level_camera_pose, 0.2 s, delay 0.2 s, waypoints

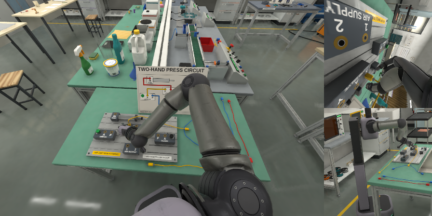R -185 592 331, 2 63 78, -100 6 -3, 27, tips 13 12 104, 13 67 106, 6 36 60, -9 34 54. Base. Camera 670, 0 79 62, 100 0 0
R454648333502563578400506497027t500500500i500500500m500500500r500500500 B500500500

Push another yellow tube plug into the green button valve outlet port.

R462640328524571566404511524028t500499500m500501502r500500501
